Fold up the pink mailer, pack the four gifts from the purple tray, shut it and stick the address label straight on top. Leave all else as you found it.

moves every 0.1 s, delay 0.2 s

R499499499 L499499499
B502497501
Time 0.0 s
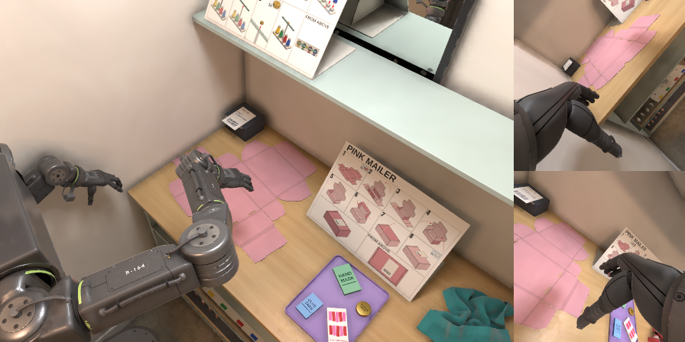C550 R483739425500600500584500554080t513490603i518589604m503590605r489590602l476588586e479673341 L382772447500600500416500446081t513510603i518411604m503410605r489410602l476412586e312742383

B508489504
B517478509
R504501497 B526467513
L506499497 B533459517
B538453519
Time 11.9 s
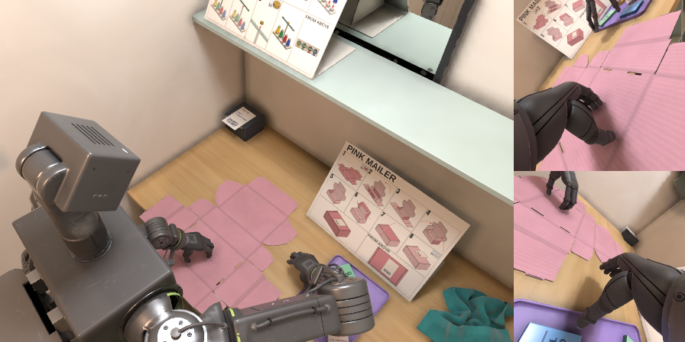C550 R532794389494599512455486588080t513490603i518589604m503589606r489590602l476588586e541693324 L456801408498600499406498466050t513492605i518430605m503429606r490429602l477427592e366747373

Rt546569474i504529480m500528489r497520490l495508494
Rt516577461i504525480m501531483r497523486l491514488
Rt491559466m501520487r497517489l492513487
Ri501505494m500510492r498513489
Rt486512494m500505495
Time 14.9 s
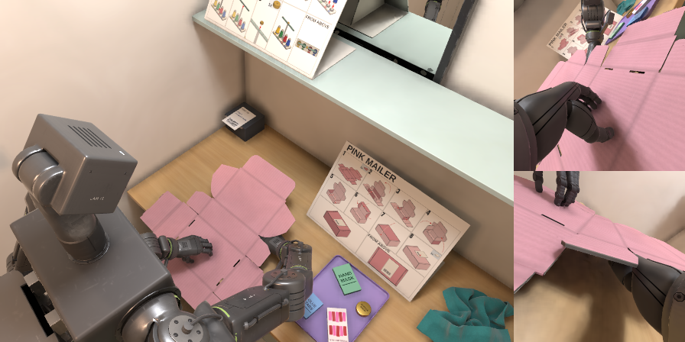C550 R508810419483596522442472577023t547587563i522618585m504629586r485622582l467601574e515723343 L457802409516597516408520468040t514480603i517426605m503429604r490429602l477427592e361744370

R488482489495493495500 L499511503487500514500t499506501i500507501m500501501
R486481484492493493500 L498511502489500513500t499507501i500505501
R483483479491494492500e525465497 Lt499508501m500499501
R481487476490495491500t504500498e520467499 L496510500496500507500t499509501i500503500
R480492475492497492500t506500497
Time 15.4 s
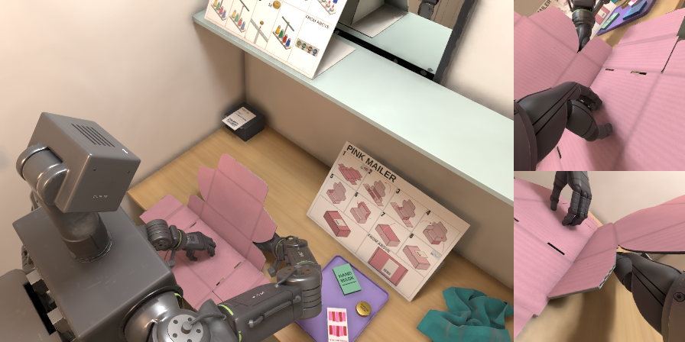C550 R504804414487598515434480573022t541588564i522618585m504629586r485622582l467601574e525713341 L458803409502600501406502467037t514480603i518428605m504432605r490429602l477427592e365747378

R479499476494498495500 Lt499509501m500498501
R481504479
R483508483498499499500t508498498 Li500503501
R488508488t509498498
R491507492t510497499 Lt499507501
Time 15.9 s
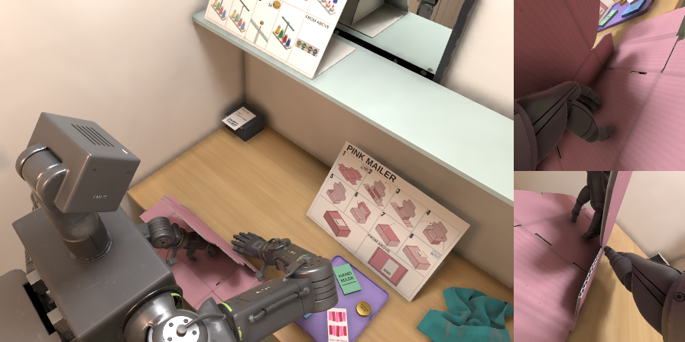C550 R496803405494600506432491573021t540590562i522618585m504629586r485622582l467601574e529706340 L458803409500600499406500467042t514484604i518427605m504431604r490429602l477427592e366747379

R498503501501499500500t514495500
R508495514502498501500t517494500 Li500503500
R522495525505500503500t518493501
R536501529510502507500t515494501
R543508520511505509500t510495501
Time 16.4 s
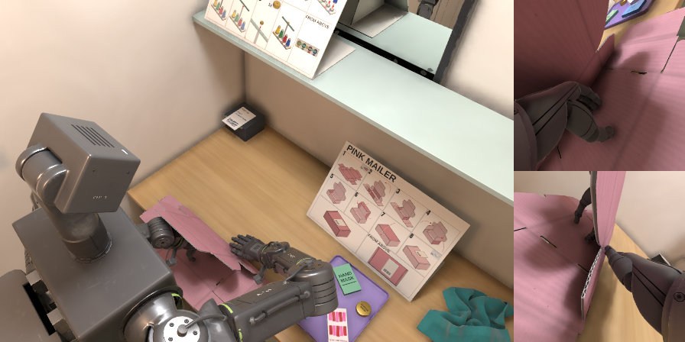C550 R498803407491599508432488572022t547588560i522618585m504629586r485622582l467601574e528708340 L458802409500600499406500466043t513485604i518427605m504431605r490429602l477427592e366747379

R543510505508506507500t509494502
R541504487503506501500t506496502
R540496471497505496500
R538491461493504493500t501499500
R532492459490503491500
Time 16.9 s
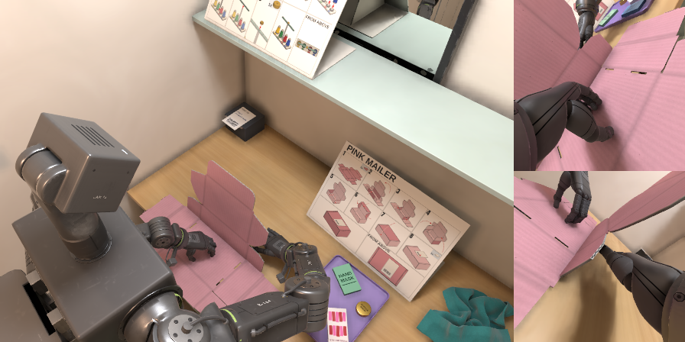C550 R515804409486598517438478576029t557582563i522618584m504629586r485622582l467602574e528716333 L458802409500600499406499466043t513485604i518427605m504431604r490429602l477427592e366747379

R519496461489502491500t500501499l500502498
R501503463488500491500t496502499l499502497
R491505470490500493500t495503499
R490504481t493504500
R494502492497500498500t496502500i501502497
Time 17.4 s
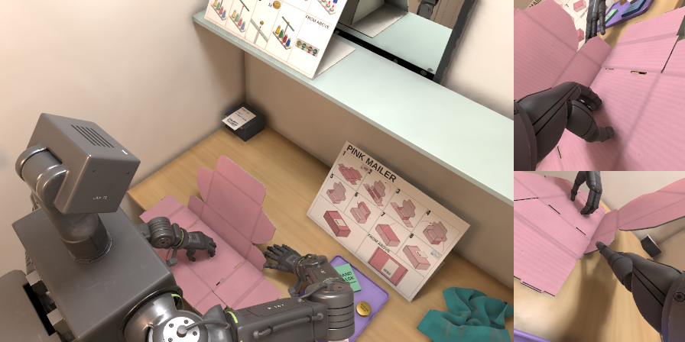C550 R522804392498600503439497579027t554584562i522618584m504629586r485622582l466603573e537704327 L458802409499600500406499466043t513485604i518427605m504431604r490429602l477427592e366747379

Rt497501500l500502498
Rt498501500i501502496
Ri501503496
R499499501i501503495l500501498
Ri501503495
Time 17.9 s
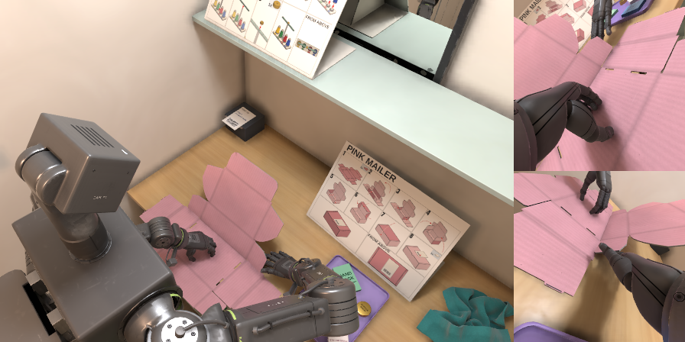C550 R521804390500600500439500579024t549587562i522618584m504629586r485622582l466604571e537702328 L458802409499600500406499466043t513485604i518427605m504431604r490429602l477427592e366747379

Rt498501500i501503494
R499499502i501503494l500501499
Ri501503494l500501499
Rt500500501i501503494
Ri501503494l500501498
Ri501503493
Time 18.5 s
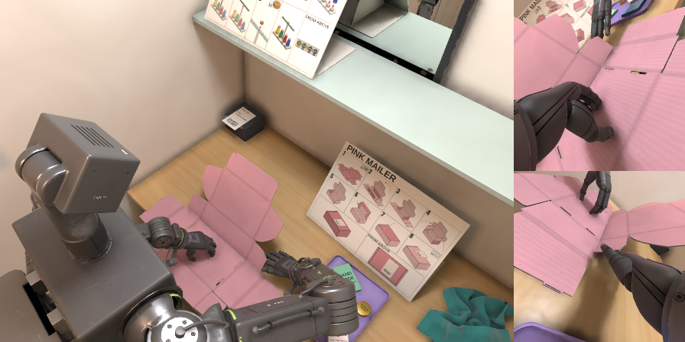C550 R521804390500600500439500579024t547588562i523620582m504629586r485622582l467603572e537702328 L458802409499600500406499466043t513485604i518427605m504431604r490429602l477427592e366747379

Ri501503493
Rl500501499
Ri500502494
Ri500501497
R497498499l499501498
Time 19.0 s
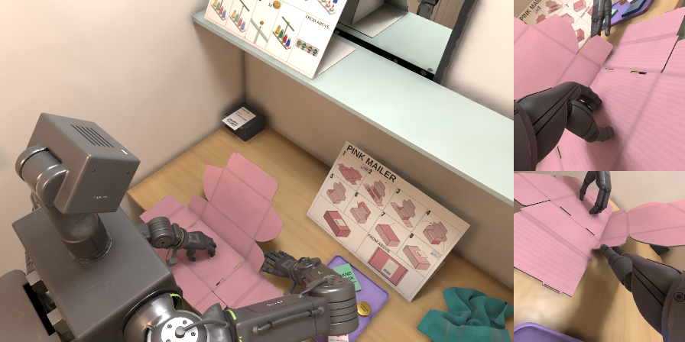C550 R521804390500600500439500579026t547587563i523623576m504629586r485622582l467603572e537702328 L458802409499600500406499466043t513485604i518427605m504431604r490429602l477427592e366747379

R489493491500501500500i500500501
R479487483500502500500t499500500
R467481483500503500500i501500502l500501499
R459480489500503500500i501500502l500501499
R455483498500503500500i501499502
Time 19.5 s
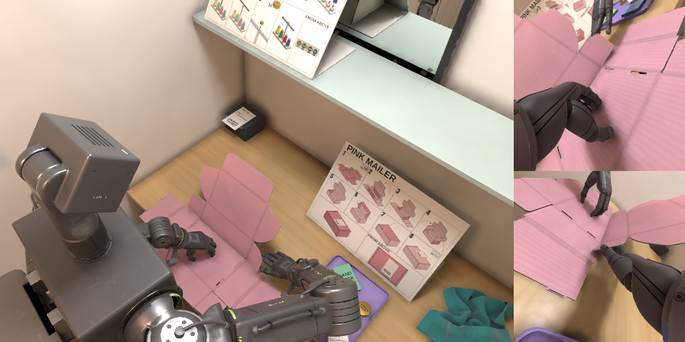C550 R517802387500600500440500580026t547587563i522623575m504629586r485622582l466603572e539698326 L458802409499600499406499466043t513485604i518427605m504431604r490429602l477427592e366747379

R454489506500503500500i502500502l500501498
R458499516i502500501
R462508524500502500500i501498503
R469517528l500501499
R477518524i499499502m501502498l500501499
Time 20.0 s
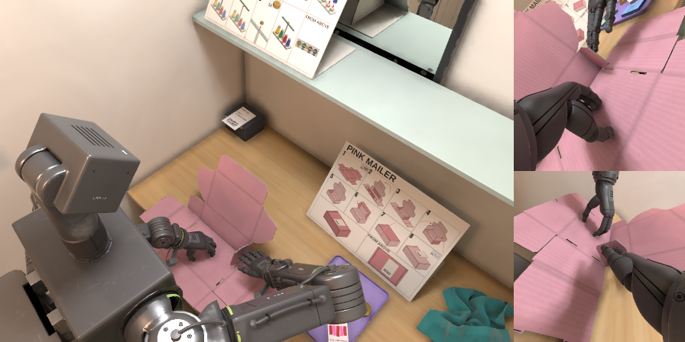C550 R500797388500600500444500583025t546587563i523622579m503627587r485622582l467603572e536694334 L458802409499600500406499466043t513485604i518427605m504431604r490429602l477427592e366747379

R494505507m500501499
R514488488l499501498
R534481476500498500500
R543484472m500499500r500500499
R532493467499500500500l500501499
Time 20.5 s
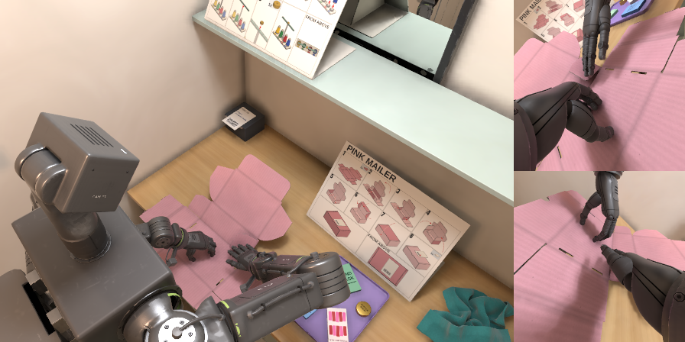C550 R496799392500600500445500583025t546587563i522621581m504629585r485622582l466604571e536695335 L458802409500600499406499467043t514485604i518427605m504431604r490429602l477427592e366747379

R511499460499505500500l500501499
R483503452499510500500
R462505448500516500500l500501498 L495509499
R447506452501519500500r500500501 L495502499
R440507458501522501500e493550452 L495494500499501502500
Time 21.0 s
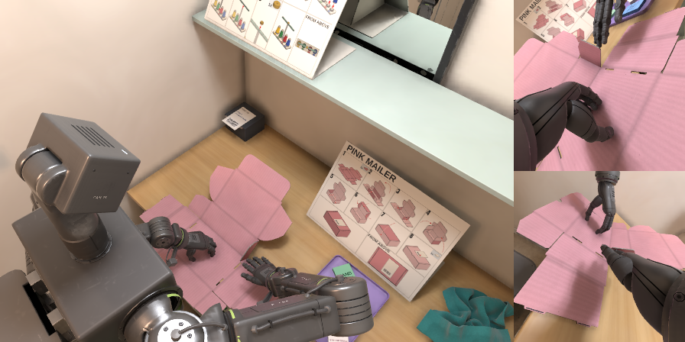C550 R502797376500600500449500586025t546587563i522621581m504628585r485622581l466604571e542695319 L458802409499600499406499466043t513485604i518427605m504431604r490429602l477427592e366747379

R434508464502524501500l500501499e481568443 L497493504499510501500
R431509466503525501500l500501499e465580434 L499493510499522500500t500502499i500501500m499500500
R430511467504526500500e453579443 L502496516498540499500t500502500
R430513469505526500500l500501498e445572457 L502499523497553499500t500501500e503472609
R429515473506525500500e439565474 L501500528496558499500e516468606
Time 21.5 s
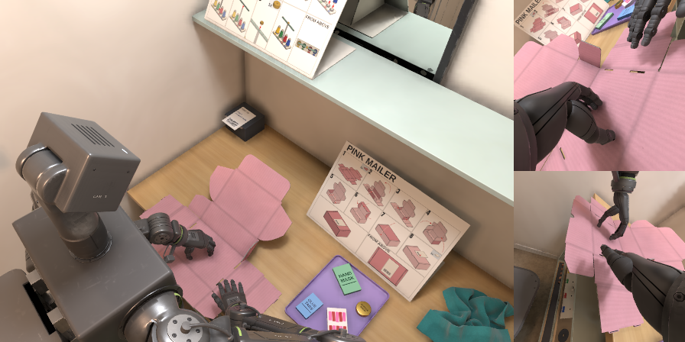C550 R474801359499600503483497599025t546587563i522621581m504628585r485622582l467604571e533721298 L457800411498600499401498487049t513491604i518430605m503430605r490429602l477427592e364745393

R428517478507523500500e431560477 L500500530496555499500e525473583
R427519482507522500500l500501499e417555470 L500503523496541499500
R430520483507520500500e410545464 L500506513497526499500
R449515487505514499500e430528470 L500506504498513499500
R472509491503507499500l499501498
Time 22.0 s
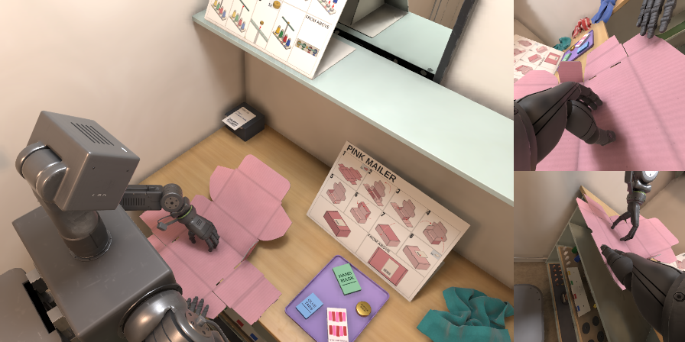C550 R448807351502599510514490598025t546587563i522621581m504628585r485622582l467603572e503746285 L458802421497600496413500550050t513492605i518430605m503429605r490429602l477427592e372736423

Lm501500500
hold
Rl500501499 Lm501500501
Rl500501499
R499500500 Lm500499501
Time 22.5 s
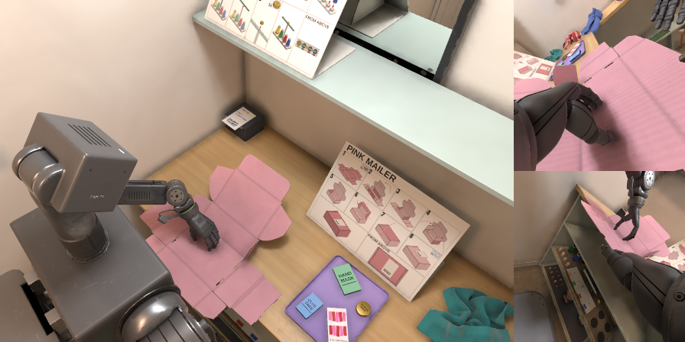C550 R438810348504599513523486596025t546587563i522621581m504628585r485622582l466603572e493749281 L458802421498600495417501556050t513492605i518430605m504430605r490429602l477427592e373736424

R498502501l500501498 L499502500
R495514505500502500500l500501499 L498505500
R492526512500503500500 L498508499
R496526525500503500500 L498510499t499500499m500498501
R503516536 L498511499
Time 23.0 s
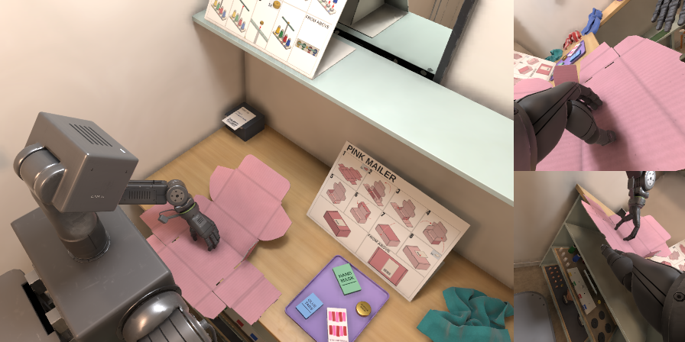C550 R437812349504599513524486596025t546587563i522621581m504628585r485622582l466604571e490750283 L458802422498600495418501557049t513492605i518430605m504430605r490429602l477427592e373736424

R508502536 L498512500500500501500m500498501
R509491528e506502517 Lt499499500m500498502
R507477517 Lt499499501
R505466510l500499501e507498497
R509461511m500499501r500499500e504497490 L498511500
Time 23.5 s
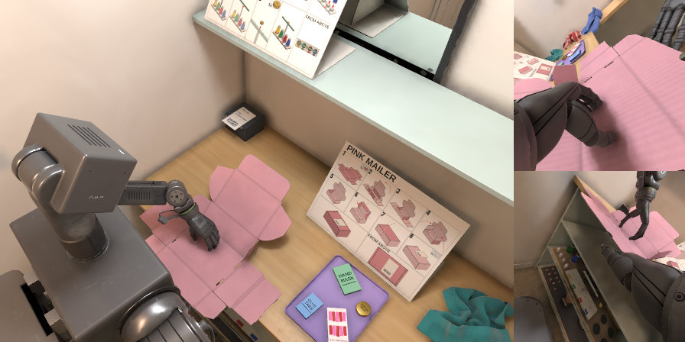C550 R438816361504599513526486596025t546587563i522621581m504628585r485622582l467604571e489752291 L458803421498600496417501556050t513493603i518430605m504430604r490429602l477427592e373736424

R513462515m500499501r500499500l500501498e501498488 Lm500497503
R520468521r500501498l500501499e502498491
R524475525m500501500r500504496l500501498
R528484528r500505495l499502497 Lt499498501
R531494530m499500500
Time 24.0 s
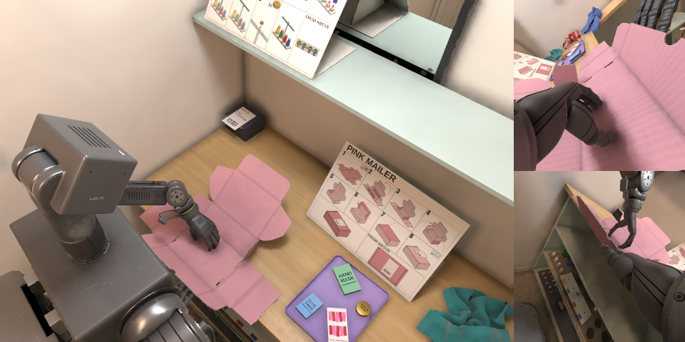C550 R443802366503599513526487596024t546587563i522621581m504627587r486618585l467602573e491751287 L458802421498600496417501556050t512492604i518430605m503430604r490429602l477427592e373736424

R531505530m499502498r499505495l500501499
R530514528m499502497r498505494 Lm500496503
R525520523r497505494l500500501e510498515
R518520516m499502498r496504495 Lt500499500
R504505502r499501498
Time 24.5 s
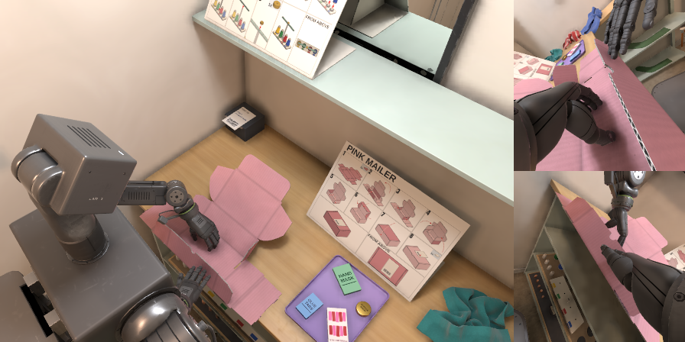C550 R454802377504599514525486596025t546587563i522621581m505628587r487621582l467604571e496750292 L458802421498600496417501556049t512492605i518430605m503430605r490429602l477427592e373736424

R491489487m496500500r499499501l500500499
R486483470m495500499r499499501
R488486455m496501499e501494467
R498498446m499499501r499499502l500501499e508488460 Lm501495502
R508509446498499501500m501498502r499498502e515483461
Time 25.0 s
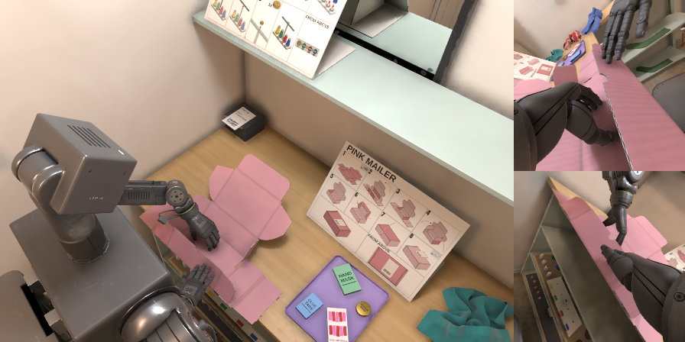C550 R453800374504599515525485596026t546587563i522621581m503630584r486623580l467603572e496749287 L458802422499600496417501556049t513492605i518430605m503430605r490429602l477427592e373736424

R514521457491490502500e525481476
R516526471485481502500l500501498e533482496
R512521485486482502500
Lm501494503
Rl500501499
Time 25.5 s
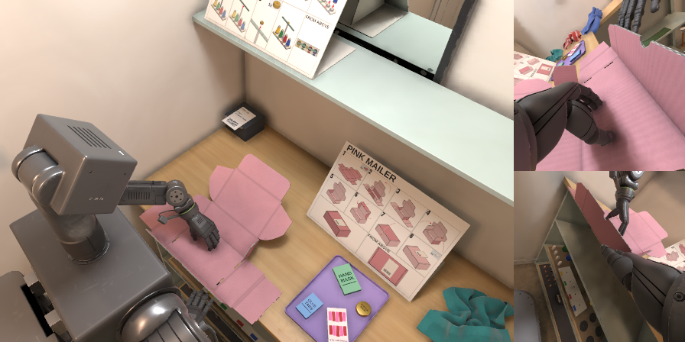C550 R456806355502600505514495599025t546587563i522621581m503629585r485621582l467603572e505743279 L458802422499600496417501556050t513492605i518430605m503430605r490429602l477427592e373736424

hold
hold
Rl499501498
hold
Lm500493503
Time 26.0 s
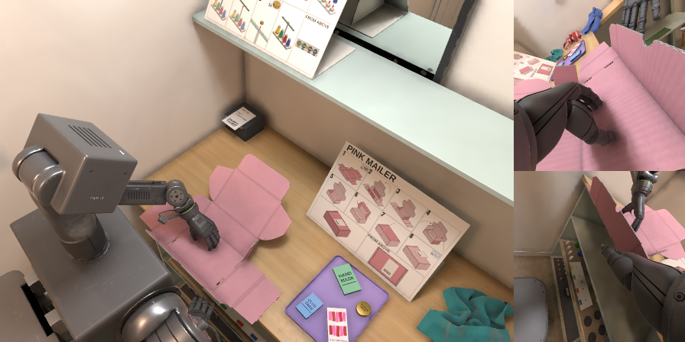C550 R457807354500600500508499600025t546587563i522621581m503629585r485621582l467604571e507742279 L458802422499600496417501556050t513492605i518430605m504430605r490429602l477427592e373736424

R501502501l500501499
Rl500501499
Lt499498500
Rl500501498
Lm501492502
hold
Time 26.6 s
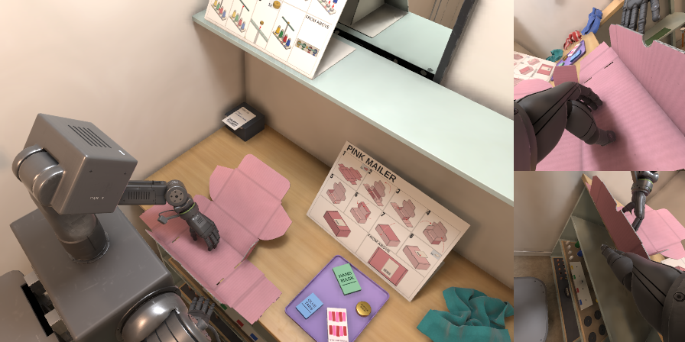C550 R457808354500600500508499600025t546587563i522621581m503629585r485621582l467603572e507742279 L458802422499600496417501556049t513492604i518430605m503430605r490429602l477427592e373736424

Rl500501499
R508497498499499500500l500501499 Lm501492503
R522491493499497500500
R534485492500494500500l500501498
R540484496500492500500 Lt499499501
R539485505500490500500
R537487514500487500500l500501499e534473510
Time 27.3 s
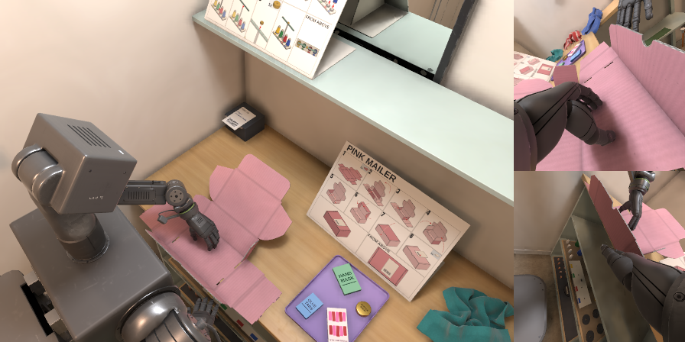C550 R464805351501600500504500600025t546587563i522621581m503629585r485621582l467604571e514736276 L458802422499600496417501556049t513492604i518430605m503429605r490429602l477427592e373736424

R536489522500485500500r500501500l500501499 Lt499499500
R534492527500482501500
R531495532499481501500l499501498
R524498539499480500500r500500499
R512500543500479500500
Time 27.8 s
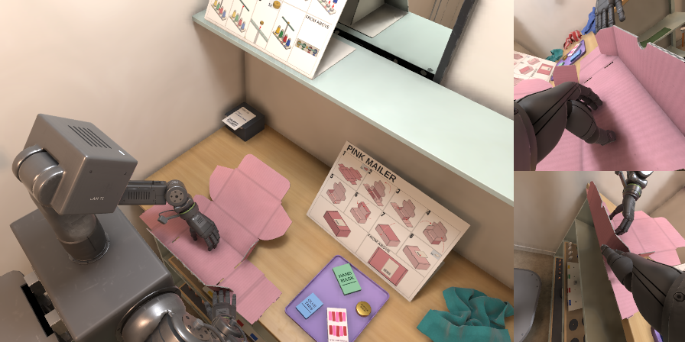C550 R479800358500600500483500599024t546587563i522621581m505627587r485622582l467604571e527725283 L458802422499600496417501556049t513492605i518430605m503430605r490429602l477427592e373736424

R497503543500477500500m499502498l500501499 Lm500491502
R484506535500476500500i500499500r500499500l500501499
R475510524500476500500i500499500m500501500r500499500 Lm500490502
R482506509500487500500i501500499r500499500l500501498
R501496495500504500500t500501499r499503496e500500491
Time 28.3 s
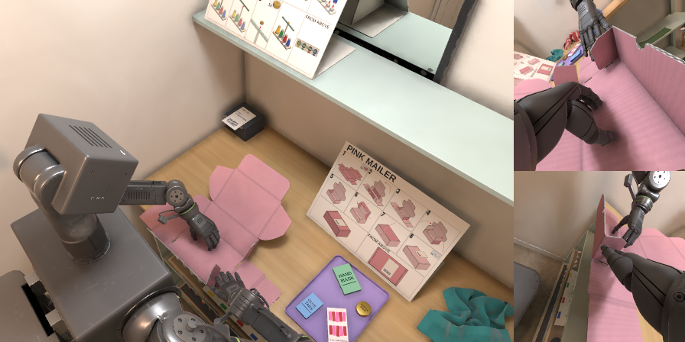C550 R479801374500600500450500586024t546587563i521619582m503629585r486618586l466604571e533720306 L458802422499600496417501556049t513492605i518430605m503430605r490429602l477427592e373736424

R516489479500520500500i502502499m500499500
R519488463500528500500t501500500m500499500l500501499 Lt498500500
R512496452501529501500i501500500r500504495l500501499
R503505447502527501500r500503496 Lm500491503
R489514449505528501500i500500499l500501498 Lt498500500
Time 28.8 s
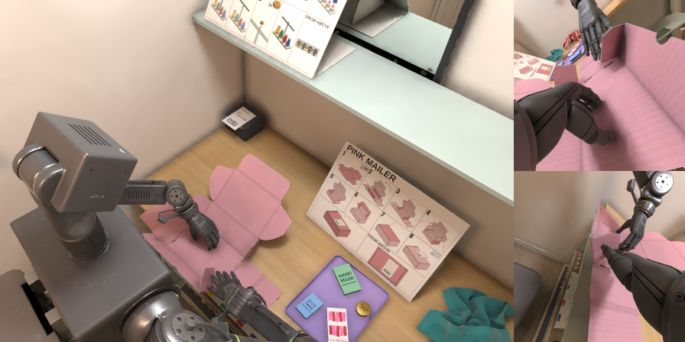C550 R481799367500600500464500593024t547587562i523621581m503628586r485619586l467603572e531722291 L458802422498600496417501556049t513491604i518430605m503429605r490429602l477427592e373736424

R473520454508531500500i499500500e446528435
R464525461511534499500e436532445
R464528470513534498500l499501499e432532459
R472533481513530498500l499501499e436530475 Lm501490503
R480539494512524497500e445529492
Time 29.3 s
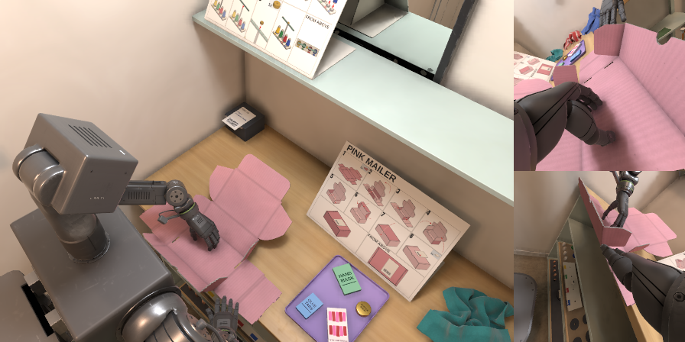C550 R473806348501600510506490599024t547587563i522620581m503629585r485619585l467603572e510733266 L458802422499600496417501556050t512492604i518430605m503430605r490429602l477427592e373736424

R488536502510516498500l500501498 Lm501490503
R494524504506509498500
R498510503
Rl500501499
Rl500501499
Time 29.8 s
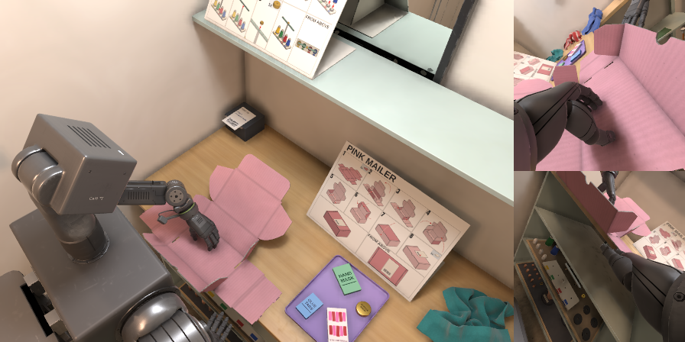C550 R467819346509597523533475591024t547587563i522620582m503629585r485619585l467603572e494741265 L458802422499600496417502556049t512492604i518430605m503429605r490429602l477427592e373736424

hold
R501501503l500501498 Lm501489502
R504505510
R507509520
R509508531l500501499 Lt499501500
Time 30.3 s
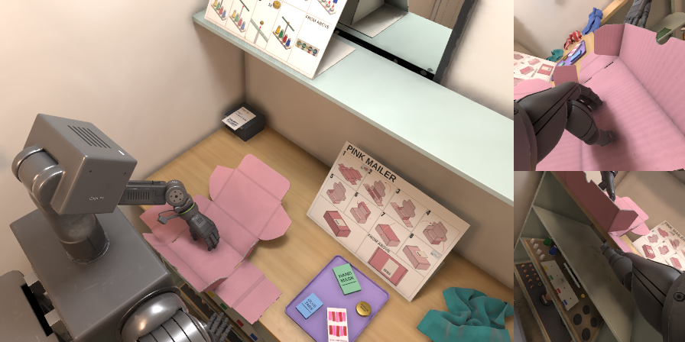C550 R467819347509597523533475591024t547587563i522620582m503629585r485619585l467604571e494742265 L458802422499600496417502556049t512492604i518430605m503429605r490429602l477427592e373736424

R510503537l500501499 Lm502489503
R513496528
R515490513l499501498 Lt499501501
R517482498499500501500
R518476492498499501500m500499501e522484488
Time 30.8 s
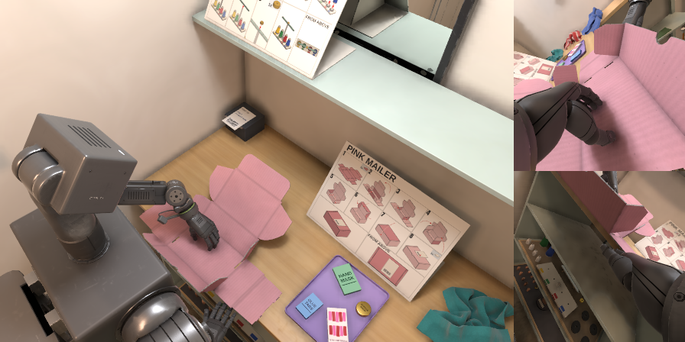C550 R471820358509597523533476591024t547587563i522620582m503629585r485619585l467604571e495745272 L458802422499600496417502556049t513492604i518430605m504429605r490429602l477427592e373736424

R520473494498492501500l500501499e532478490
R523474502498483501500m499500500l500501499 Lt498502500m501489502
R525477510497475501500
R527478517496472501500i500502498m499501499l500501498
R526479522494471500500m500502498r500499500 Lm501489502
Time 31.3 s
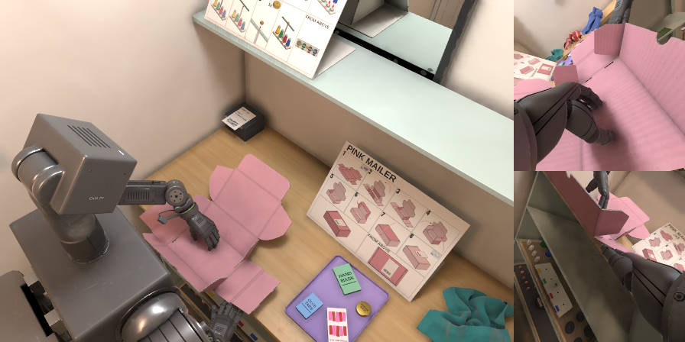C550 R478811356505598521523478595023t547587563i522619584m504627587r485619585l466604571e508736269 L458802422499600496417501556049t513491605i518430605m504429605r490429602l477427592e373736424

R522478524492472500500i500502497r500502497
R514476526489473499500i500502498l500501499
R505475525487476499500i500502497l500501499e548462562
R493478525488483498500i501504496
R485484523490490498500i501503497l500501498 Lt498502499
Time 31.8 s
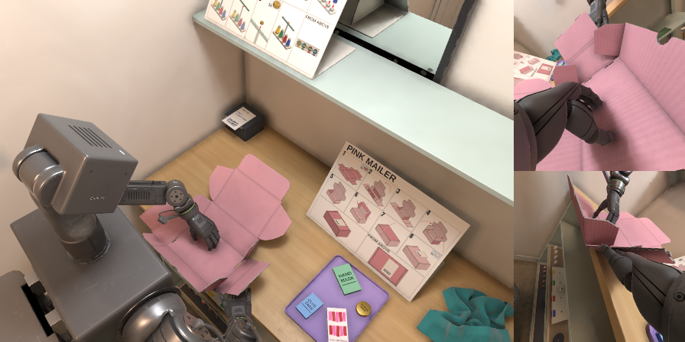C550 R486802364499599511484489598024t547587563i522619584m503629586r486618586l467603572e529723285 L458802422499600496417501556049t513492605i518430605m504430605r490429602l477427592e373736424

R485491517493496499500i501504495m500500501 Lm500488502
R490496510i502505493m500501500
Ri502504494l499501499 Lt498501500m500487502
Ri503504494l499501499
Ri503504494
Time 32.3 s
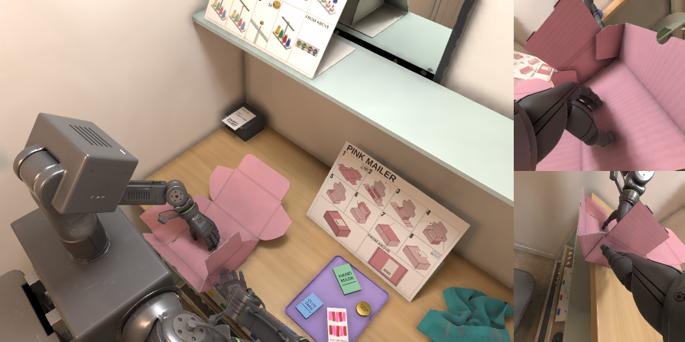C550 R483797371500600500473500596024t547587563i521619583m503629586r486619586l467603572e534720298 L458802422499600496417502556050t513492604i518430605m503430605r490429602l477427592e373736424

Ri503504493m501501499l500501498 Lm500487503
Ri503504493 Lt498501501e503509490
Ri503504493 L499511499e505517477
Ri503504493m501501498l500501499 Le507525464
Ri504504492l500501499 Le511529456
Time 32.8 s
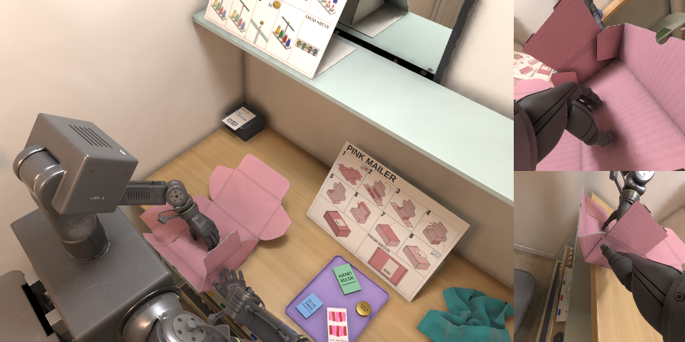C550 R483797371500600500473500596024t547587563i521620583m503629586r486619585l467603572e534720298 L458802422499600496417501556049t513492604i518430605m503429605r490429602l477427592e373738422

Ri504504492 Le515529452
Ri504504492m500501498l500501499 Le518527452
Ri504504491m500501498 L498512499e517520462
Ri504504490 Lm500486502
Ri503503492
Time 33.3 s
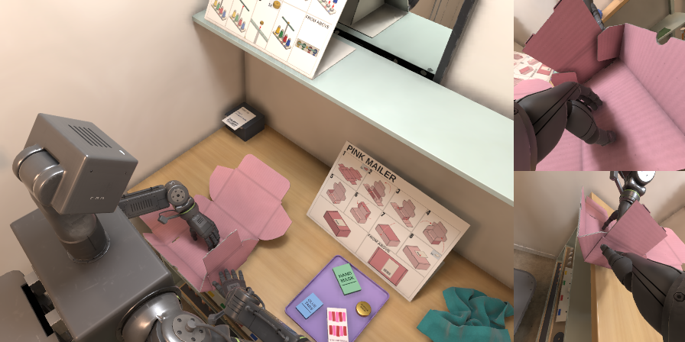C550 R483797370500600500473500596024t547587563i522621581m504627588r485619585l467604571e534720298 L458802422499600496417501556050t513492605i518430605m503430605r490429602l477427592e377748405

Ri503506489 Lm501485502
Ri502504495
Ri502503496
Ri502502499
Ri502501500r500499500 Lm501485502
